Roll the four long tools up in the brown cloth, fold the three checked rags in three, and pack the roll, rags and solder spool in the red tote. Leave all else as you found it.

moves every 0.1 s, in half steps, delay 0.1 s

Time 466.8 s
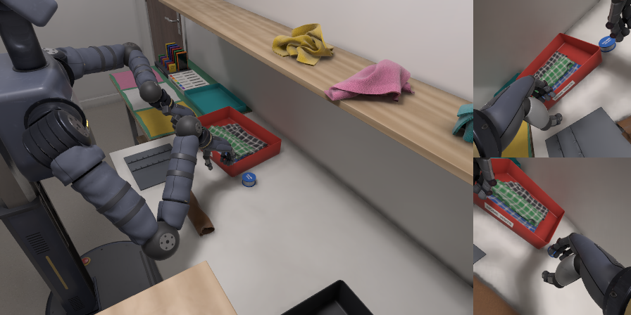C538 R483667451501600501575499566039t515519624i521574625m504574625r487574621l473576610e452660366 L452666494500600500412500453039t515481624i521426625m504426625r488425621l473424609e394612555

R483512420498504500500 L485514430500506502500
R483520420498504502500 L485522432
R483526422498504502500 L487526433498504502500e543524449
R484530424498504500500 L487530433498506500500e537526450
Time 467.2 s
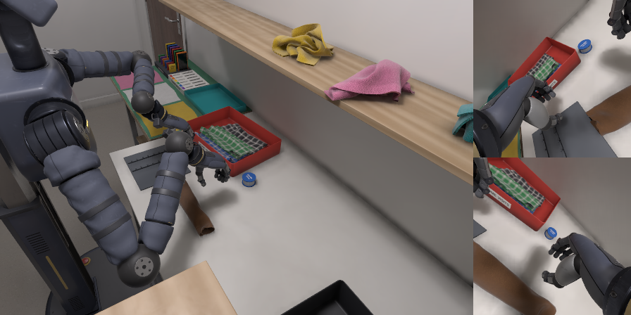C538 R479669433500600500577500563039t515519624i521574625m504574625r487574621l473576610e443656347 L449669479499600500410500456039t515481624i521426625m504426625r488425621l473424609e405618546

R483532430498504500500 L489534439500506500500e532528451
R484532438498504502500 L490532447e526528454
R488528447498504502500 L492528457500502500500e519526462
R492524457500504500500 L493524465498502500500e514520469
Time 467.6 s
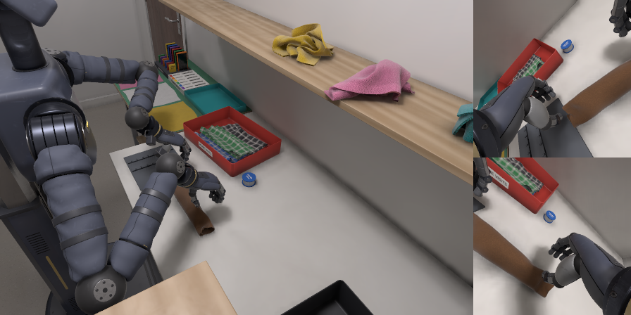C538 R475676417499600499579501561039t515519624i521574625m504574625r487574621l473576610e431648329 L446676465499600500409499459039t515481624i521426625m504426625r488425621l473424609e412623535

R494518469 L495518472
R496512478 L496512480500502500500
R498508488 L498506490
hold
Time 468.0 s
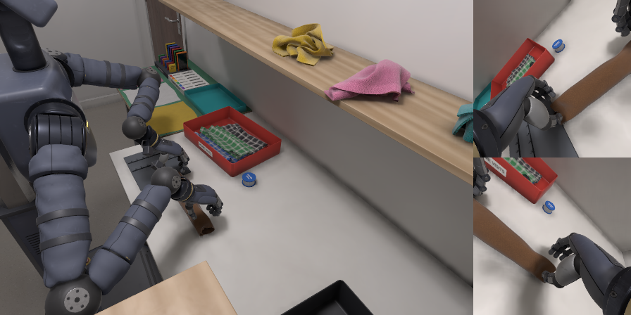C538 R474680410499600500580501560039t515519624i521574625m504574625r487574621l473576610e423643322 L445681458499600500408499461039t515481624i521426625m504426625r488425621l473424609e415627529

hold
hold
R498508500 L500510500
R498518500498502500500 L500520500
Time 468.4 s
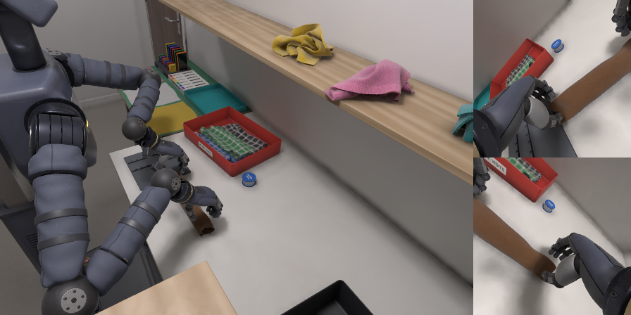C538 R474681409499600499580501560039t515519624i521574625m504574625r487574621l473576610e423643321 L445681458499600500408499461039t515481624i521426625m504426625r488425621l473424609e415627529

R498528500 L500528500
R498530500 L500530502
R496530501 L498530502
R496526501 L500526500
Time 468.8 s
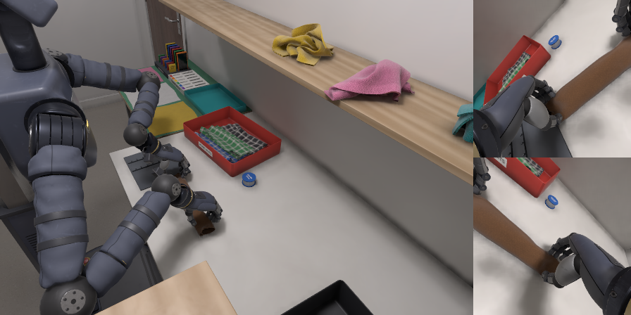C538 R474687409499600499581502559039t515519624i521574625m504574625r487574621l473576610e421645322 L445687458499600500408499461039t515481624i521426625m504426625r488425621l473424609e414630529

R498520500500502500500 L500520500
R500514498 L500514500
R500508500 L500508500
hold
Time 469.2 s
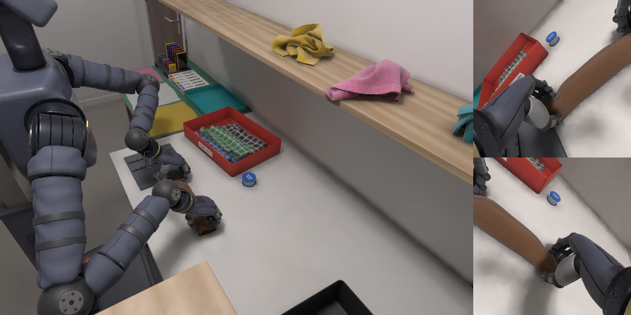C538 R473691409499600498581502558039t515519624i521574625m504574625r487574621l473576610e418647323 L445691458499600500408499461039t515481624i521426625m504426625r488425621l473424609e413632528

hold
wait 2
R500502500 L500502500
hold
R498502500 L500502500
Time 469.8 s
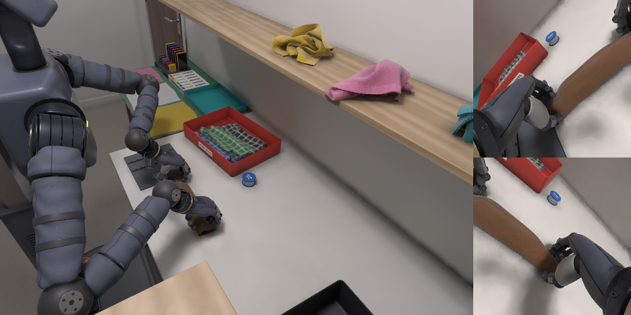C538 R473691409499600499581502558039t515519624i521574625m504574625r487574621l473576610e418647323 L445692458499600500408499461039t515481624i521426625m504426625r488425621l473424609e413633528

R498502500 L500502500
R500502500 L498504500
R500502500
R500502500 Li500499501
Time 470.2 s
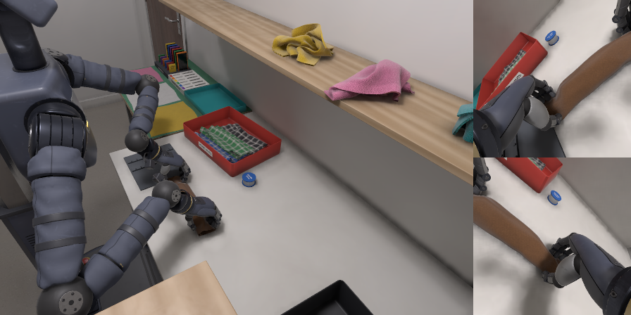C538 R473692409499600499581502558039t515519624i521574625m504574625r487574621l473576610e418647323 L445692458499600500408499461039t515481624i521426625m504426625r488425621l473424609e413633528

R500502500 L500502500
R500502500
R500502500 L500502500
R500504500
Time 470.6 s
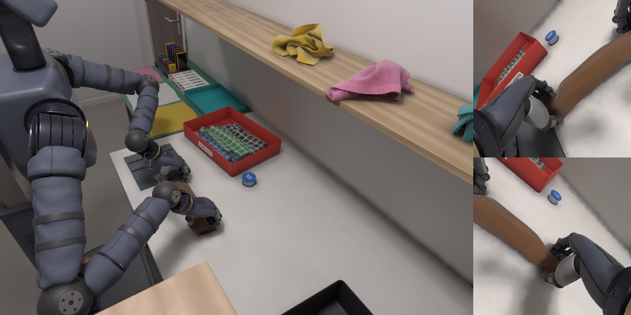C538 R473692409499600499581502558039t515519624i521574625m504574625r487574621l473576610e418647323 L445692458499600500408499461040t515481624i521426626m504426625r488425621l473424609e412633528

Lm500499500
L500502500
hold
Li500500499
hold
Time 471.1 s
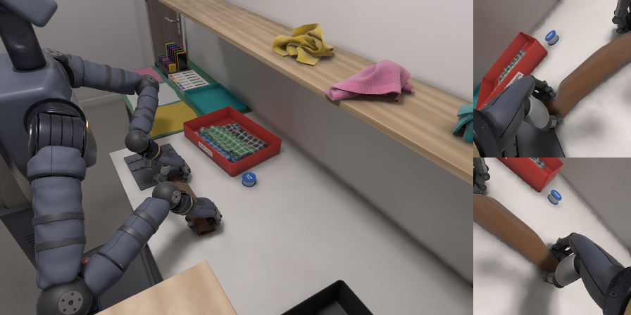C538 R473693409499600499581502558039t515519624i521574625m504574625r487574621l473576610e418647323 L445693458499600500408499461040t515481624i521426626m504426625r488425621l473424609e412633528

Rt500505500i500495500m500496500r500496500l500497500 Lt500496500i500506499m500504500r500505500l500504500
R500502500 Li500504500
R500504500i500495500m500496500r500496500l500497500 L500502500t500496500m500504500r500505500
Rt500504500i500495500m500496500r500496500l500496500 Lt500496500i500503500m500504500r500505500l500504500
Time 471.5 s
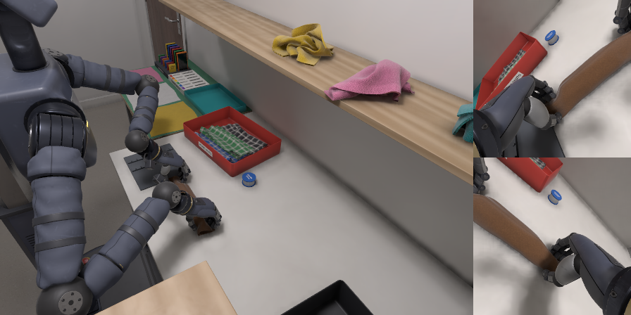C538 R473693409499600499581502558032t515523624i521570625m504570625r487571621l473574610e418648323 L445693458499600500408499461033t515478624i521430625m504429625r488430621l472427609e412633528

Ri500495500m500496500r500496500l500496500 Li500504500m500504500r500505500l500504500
Rt500503500i500495500m500496501r500496500l500496500 L500504500t500497500m500504500r500505500l500505500
R498504498t500503500i500495500m500496501r500496500l500495500 Lt500496500i500504500m500504500r500505500l500505500
Rt500504500i500495500m500496500r500496500l500495500 L498502500i500504500r500505500l500506500
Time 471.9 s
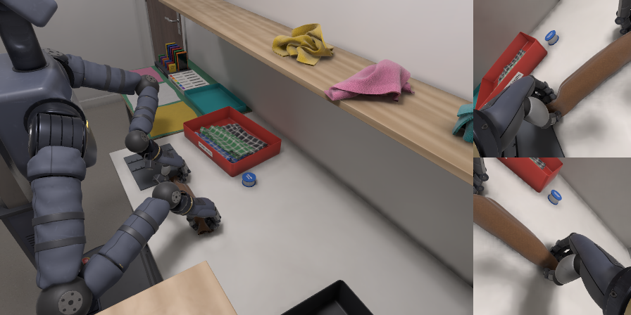C538 R473693409499600499581501558024t515526624i521565625m504565625r487566621l472569610e417648324 L445693458499600500408499461026t515475624i521433625m504434625r488435621l472432610e412633528

Ri500495500m500496500r500496500l500494500 Lt500496500m500504501r500505500l500506500
R500506500t500504500i500495500m500496500r500496500l500494500 Lt499496500i500504500m500504501r500505500l500506500
Rt500504500i500494500m500496501r500496500l500494500 Lt499495500i500504500r500505500l500506500
R500504498t500504500i500494500m500496501r500496500l500494500 Lt499495500i500504500m500505500r500505500l500506500
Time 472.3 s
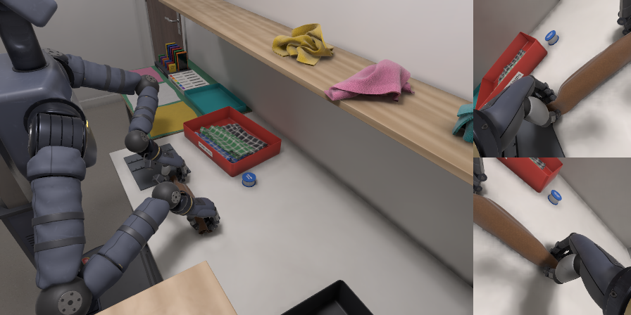C538 R473693409499600499581501558015t515530624i521559626m504560625r487561621l472562610e417648323 L445693458499600500408499461018t515471624i521437625m504439625r488441622l472439610e412633528

Rt500505500i500494500m500496501r500496500l500494500 L500504502t500495500i500505500m500505500r500505500l500506500
Rt500506500i500493499m500495500r500495500l500494500 Lt500494500i500505500m500505500r500505500l500506500
Rt499506500i500493499m500495500r500495500l500494500 Lt500494500i500505500m500505500r500505500l501506500
Rt499508499i500492498m500494499r500495500l500494499 Lt500492499i500506500m500505500r500505500l501505499
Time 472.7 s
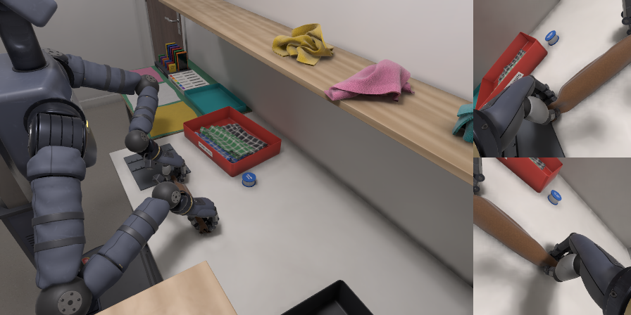C538 R473693409499600499581501558008t516532625i521554626m504555626r487556621l472555610e417648323 L445693458499600500408499461011t515468625i521440626m504443625r488447622l472447610e412633528

Rt500503499i500498499m500495500r500495500l501495499 L498504500t500496499i500507499m500505500r500505500
Rm500495500r501495500 L498502500i500508499m500506500
Rm500495500r501495500 Li500508499m500506499
R500506498t501515496i499494498m500499498 Li500508499m500506499
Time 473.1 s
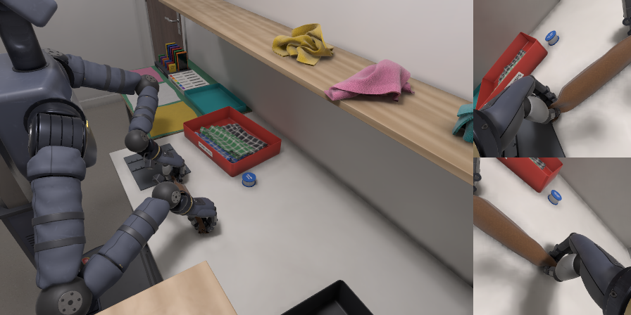C538 R473693409499600499581501558006t515531626i521553626m504550626r487550622l473549609e417648323 L445692458499600500408499461007t515468626i521445626m504447626r487452622l473451609e412633528

Rt502529490i499487495m500496497 L500504500t500494499m500504499
Rt504541481i498480491m500493495 Lt501479494i499510496m500505497
R500504498t505542479i498479490m501490495 Lt503465486i498517492m501509495
Lt505455478i497522489m501512493
